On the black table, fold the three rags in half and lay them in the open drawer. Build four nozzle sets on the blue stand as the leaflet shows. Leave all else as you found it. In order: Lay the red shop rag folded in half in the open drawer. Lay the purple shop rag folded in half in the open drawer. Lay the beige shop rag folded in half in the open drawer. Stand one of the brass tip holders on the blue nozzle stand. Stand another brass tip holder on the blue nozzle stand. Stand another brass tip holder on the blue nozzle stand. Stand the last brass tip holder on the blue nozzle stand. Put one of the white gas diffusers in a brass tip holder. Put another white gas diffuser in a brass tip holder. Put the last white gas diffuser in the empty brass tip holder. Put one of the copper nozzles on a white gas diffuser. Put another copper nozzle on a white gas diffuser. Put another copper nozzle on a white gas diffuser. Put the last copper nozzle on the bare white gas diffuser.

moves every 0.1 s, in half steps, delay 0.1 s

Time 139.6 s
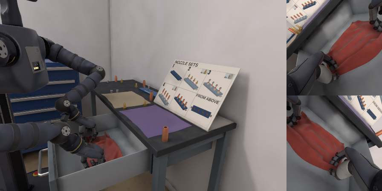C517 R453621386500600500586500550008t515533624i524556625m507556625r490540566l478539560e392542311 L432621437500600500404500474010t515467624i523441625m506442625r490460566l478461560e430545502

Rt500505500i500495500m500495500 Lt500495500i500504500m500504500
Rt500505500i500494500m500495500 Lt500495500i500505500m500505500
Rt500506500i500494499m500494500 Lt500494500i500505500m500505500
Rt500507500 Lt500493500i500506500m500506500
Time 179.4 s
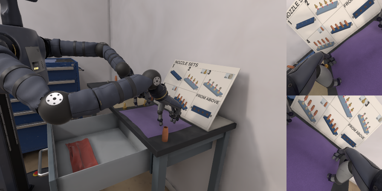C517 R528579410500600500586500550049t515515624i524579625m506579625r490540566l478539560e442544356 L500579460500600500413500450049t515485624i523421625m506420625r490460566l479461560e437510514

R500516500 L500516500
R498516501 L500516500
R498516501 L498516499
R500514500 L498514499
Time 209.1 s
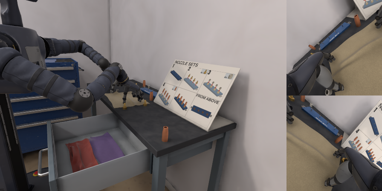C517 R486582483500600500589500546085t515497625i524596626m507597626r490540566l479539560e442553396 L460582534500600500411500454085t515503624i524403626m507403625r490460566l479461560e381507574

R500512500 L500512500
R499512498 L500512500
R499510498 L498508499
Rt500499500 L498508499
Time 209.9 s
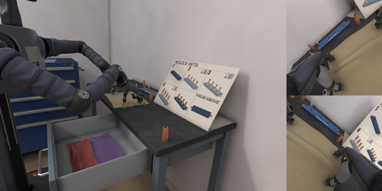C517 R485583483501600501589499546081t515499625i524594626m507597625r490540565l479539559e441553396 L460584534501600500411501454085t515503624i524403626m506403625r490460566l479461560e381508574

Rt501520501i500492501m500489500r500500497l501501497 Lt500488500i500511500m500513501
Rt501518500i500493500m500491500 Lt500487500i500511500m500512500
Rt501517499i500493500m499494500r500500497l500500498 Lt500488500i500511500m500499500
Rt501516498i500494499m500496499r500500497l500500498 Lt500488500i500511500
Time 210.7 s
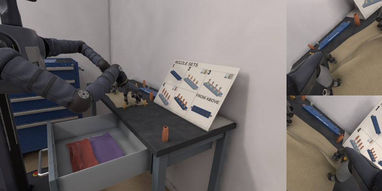C517 R485583483500600500589500546040t515523624i523580626m506577624r490541558l479540553e441553396 L460583534501600500411501454058t515486624i524421626m506406625r490460566l479461560e381508574

Rt501512497i499486498m500491499r500501498l500501499 Lt501486498i499509498m500511499r500500497l501500497
Ri499488499m500493500l500501499 Lt502480497i499511499m500513500
Rt500505499i500490499m500494500r500501499 Lt502480496i499508498m500512499r500500497
Rt500500501r500502499l500501499 Lt501484497i499508499m500512499r500500497l500500498
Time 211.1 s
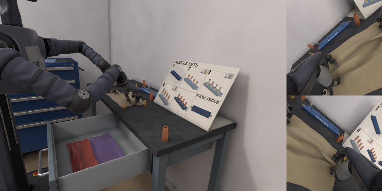C517 R486584483501600501589499546015t516538620i523570625m506565623r490542556l478541551e441553396 L460583534501600500411501455037t516473623i523430624m506412625r490460563l479461557e381508574

Rt499496502i500495500m500499501 Lt500491498i500508499m500513499l500500498
Rt499494503i500496500m500501502 Lt500494499r500500497l500500498
Rt499494502r500500501l501500501 Lt500495499i500506500m500511499r500500497l501499498
Rr500499502l501499502 Lt500497500m500509499l500499498
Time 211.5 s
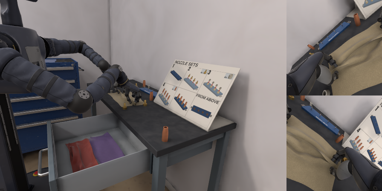C517 R486583483501600501589499546017t515534623i524569625m506564624r490543555l478542551e441553396 L460584534501600500411501455017t516462620i523439623m506420624r491460560l479460555e381508574

Rt500497501i500496500r500498503l501499503 Lt500502502i500501501m500506500r500499497l500499498
Rr500498504l500499503 Lt499505502l500500498
Rt500497501i500497500r500499504l500499503 Lt499506502m500502501r499499499l500499498
Rl500499503 Lr499498500l500499500
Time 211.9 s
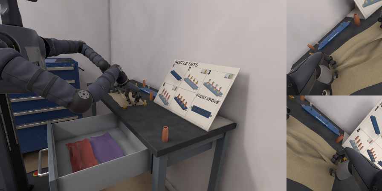C517 R486583483501600501589499546020t515531624i524568626m506564625r490541559l478541554e441553396 L460584534501600500411501455016t516463622i523441624m506425624r491459557l479459552e381508574

Rr500500503 Lt500504502i501499501m500501501r499499502l500500501
Rl501499502 Lt500504501r500500503l500501502
Rr500499502 Lr500501503l501501503
Lr500501503l501501503
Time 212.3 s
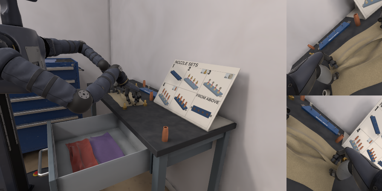C517 R486583483501600501589499546021t515530624i524568626m506564625r490541563l479539557e441553396 L460584534501600500411501455019t515467623i523441625m506425625r490459559l478459553e381508574

Rm500501501r500500501l500500501 Lr500500503l501501503
Lr500500503
Rr500500501 Lt500502501l500500502
hold
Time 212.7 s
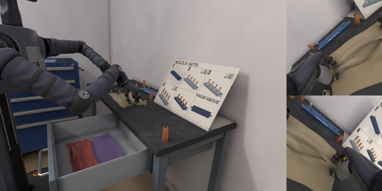C517 R486583483501600501589499546021t515530624i524568626m506565625r490541564l479539558e441553396 L460584534501600500411501455021t515468624i523441625m507425625r490459563l479460557e381508574

Lr500500501l500500501
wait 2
Rt500501500i500495499m500499499 Lt500499500i500500501m500502500
Rt501507498i499492498m500496498r500500499l500500499 Lt500493498i499503499m500505499r500500499l500500499
Rt501514496i499489497m500493497r500500497l500500498 Lt501486496i499506498m500509499r500500497l500500498
Rt502517494i499488497m500492497l501501497 Lt502483494i499508497m499510498
Rt501512496r500500497 Li499509497r500500497l501499498
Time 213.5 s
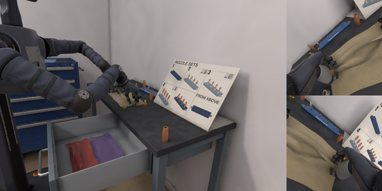C517 R486584483501600501589499546008t516538622i523564624m506560623r490540563l478539557e441553396 L460584534501600500411501455009t516460622i523442625m507430624r490459562l478461557e381508574

Ri499493498m499495499r500500497l501501498 Lm500505499r500500497l501499498
Rl500500498 Lt501492497i499508498m500504499l501499498
Rt500508497i499494499m499494499r500500497l500500498 Lr500499497l500499498
Rt500509497l500500498 Li498509497m500504499l500500498
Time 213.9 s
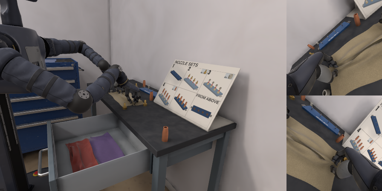C517 R485584483500600501589499546003t517541621i523559623m506559623r491540560l479540554e441553396 L460584534501600500411501454004t516457621i524443625m506434623r490459559l479460554e381508574

Ri499494499m500494498r499501498l500501498 Lt501490497i498509497m500504499r500499498l500500498
Rt500510497i499493498m500493498 Lm500504499r500499498l500499498
Rt500511496r500501499l500501499 Li499510497m500504499
Rm500493498r500501499l500501499 Lm500505499
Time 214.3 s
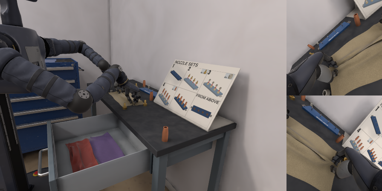C517 R485583483501600501589499546002t517541622i523558624m506559624r490541557l479541552e441553396 L460583534501600500411501454003t516457621i523443625m506435623r490458557l478459551e381508574

Ri499493498 Lt501490496i498511497
Rm500492497r500501499 Lt500489496
Rr500501499 Li497511496m500505498
Rt500512495 Lt500488495i498512496
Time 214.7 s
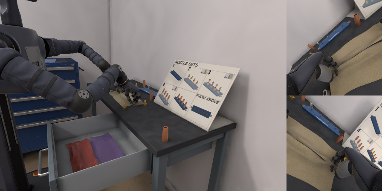C517 R486583483501600501589499546002t517541622i523558625m506558624r490542556l478542551e441553396 L460583534501600500411501454002t516457622i523444626m506437624r490457556l478458551e381508574

Ri499492497 Lt501487495
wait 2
Lm499504499
hold
R499504498 L498506501
R499498498 L498500501
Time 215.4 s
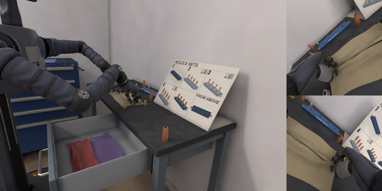C517 R486583483501600501589499546002t517541622i523557624m506558624r490542556l478542551e441553396 L460583534501600500411501454001t517458622i524444626m506438623r490457556l478458551e381508574

R499488498 L498490501
R499478498i499493498 L498478501t500486495i497512496
R500472500m499494498 L498470501m500504499
R500470500 L499470498i497512496
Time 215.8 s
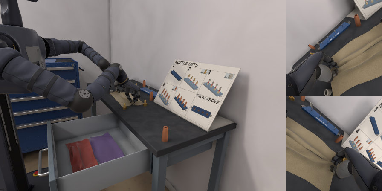C517 R485580483500600500589500546000t517541622i523557624m506556623r490542556l478542551e442552396 L459580534500600500411500454000t516456622i524445626m505439623r490457556l478458551e379507575

R500470500t500513495 L500470500t502487494
R500470500i499493497 L500472500t502486494i497513495m500504498
R500470500m500494497 L500470500
R499470498t500514495 L500470500
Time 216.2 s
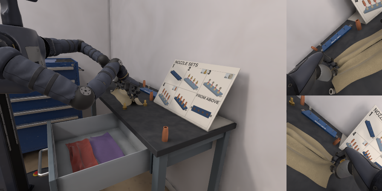C517 R485574483500600500589500546000t517540622i524556624m506555624r490542556l478542551e443549397 L460574534500600500411500454000t515456622i525446626m505440623r490457556l478458551e378505575

R499476498 L500476500e499486498
R500482500 L500482500
R500490500i498492497m500493497 L499488498
L500496500
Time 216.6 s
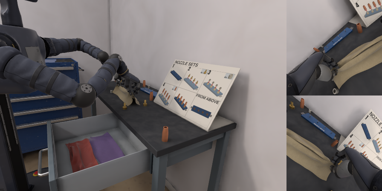C517 R485569483500600500589500546000t517541622i524557624m506556624r490542556l478542551e444548398 L459569534500600500411500454000t515456622i525447626m505440623r490457556l478458551e377503575

hold
R502500499
hold
R500496500 L499496498
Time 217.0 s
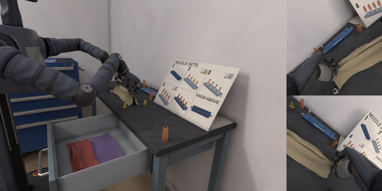C517 R486569483500600500589500546000t517541623i523557624m507556624r490542556l478542551e444548398 L460569534500600500411500455000t515456622i525447626m505440623r490457556l478458551e377503575

R498484499 L499486498
R497472497 L499472498
R498458494e512474499 L497458495
R498452492 L496450491
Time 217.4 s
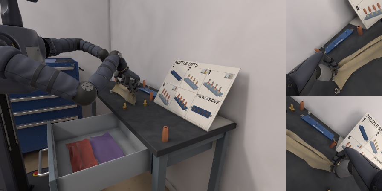C517 R485564483500600500589500546000t517541623i523557624m507556624r490542556l478542551e446545398 L459564533500600500411500454000t515456622i525447626m505440623r490457556l478458551e376502575

R496452486 L495452487
R494464483 L495464483
R497476480 L495476481
R497488474 L497488474501498502500
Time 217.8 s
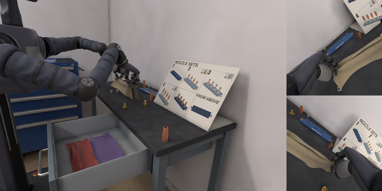C517 R484556479500600500589500546000t517541623i523557624m507556624r490542556l478542551e447542396 L458556530500600500411500454000t515456622i525447626m505440623r490457556l478458551e377500575

R504494460499500502500 L504494458499498502500
R511496446497498503500e507498455 L508496444
R517496431499498502500e512484433 L513496431499498502500
R519496421499498502500e509486421 L516496419
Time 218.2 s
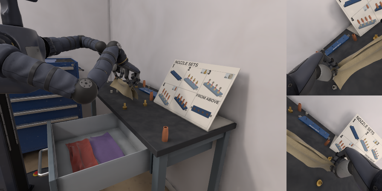C517 R486554469499600499588501547000t517541623i523557624m507556624r490542556l478542551e449541386 L459555519499600499412498453000t515456622i525447626m505440623r490457556l478458551e387497571

R521498412499498504500e500496419 L520498410499498502500
R520498408e494502421 L519500404499500504500
R519498406499500502500 L517498405499500502500e584478441
R515500407499500502500 L511498408499498502500e577478437
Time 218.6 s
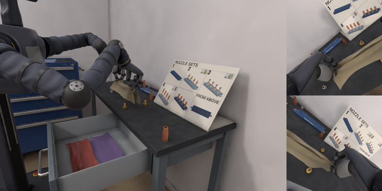C517 R490554449497600499588503547000t517541623i523557624m507556624r490542556l478542551e447540369 L463554499497600498412496453000t515456622i525447626m505440623r490457556l478458551e405492560

R508498413499498502500 L504498412499498502500
R502500419497498505500 L499500418499498502500
R497504424497498505500 L494502421497500503500
R493508425497498505500 L493506423497500505500
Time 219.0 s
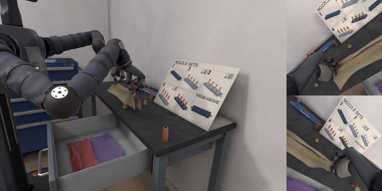C517 R490554431495600497587506548000t517541623i523557624m507556624r490542556l478542551e443541355 L463554481495600497413494452000t515456622i525447626m505440623r490457556l478458551e418490547

R491512424497500505500 L488512422497500505500e547500440
R488514422497500505500 L486516421497498505500e544502439
R482520424495498505500 L480520423497498505500e541506436
R479522427496498507500 L475522428497500505500e536512439
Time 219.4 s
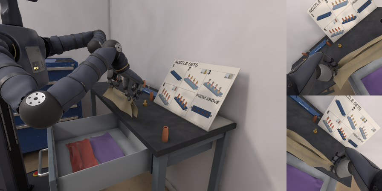C517 R487558415491599495587510549000t517541623i523557624m507556624r490542556l478542551e435541342 L459558465491599495413490451000t515456622i525447626m505440623r490457556l478458551e428491533

R473522435 L470522433495500505500e530514447
R468522440497500505500 L466524441495498505500e526516448
R462526448496500507500 L461526446496498507500e522518451
R456528451494498510500 L456528451496500507500e519520460
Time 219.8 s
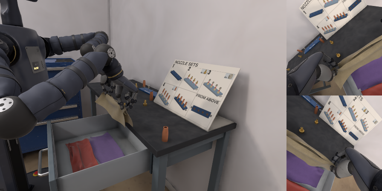C517 R480563402487599493586515549000t517541623i523557624m507555624r490542556l478542551e426541330 L451563451487599492414485450000t515456622i525447626m505440623r490457556l478458551e433494521

R454530456494498510500e457504462 L453530454496500507500e517522461
R454532458496500507500e453504463 L452532457496500507500e515524461
R452536459496500507500 L450536459494500508500e513528462
R453536461494500508500 L451536461494500508500
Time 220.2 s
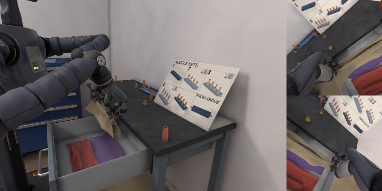C517 R469570393481598489585521549000t517541623i523557624m507555624r490542556l478542551e416541322 L441570442481598489415479451000t515455622i525447626m505440623r490457556l478458551e437499513

R454536465494500510500 L454536465496500509500
R457536468496500509500 L457536468496500509500
R461536471496500507500 L459536469494500508500
R464534472496500507500 L461534471494500508500
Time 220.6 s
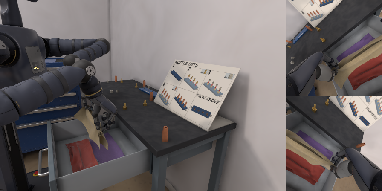C517 R460578386475596486583528548000t517541623i523557624m507555624r490542556l478542551e407538315 L431577435475596486417472452000t515455622i525447626m505440623r490457556l478458551e438506506

R462534475496498507500 L465534476496500507500
R465534476496500507500 L465536478496500507500
R465534478496500507500 L465536478496500507500
R466534480496500507500 L466534480496500507500e498548484
